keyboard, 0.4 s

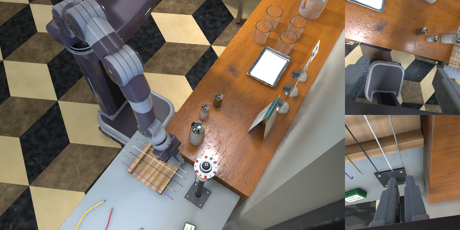R 1 1087 344, 43 85 -31, 59 0 81, 13. L 171 727 885, 12 91 -39, -49 -28 -82, 94. Base. Camera 1170, -2 89 45, 100 2 0

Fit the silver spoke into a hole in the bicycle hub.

R> d1 f21
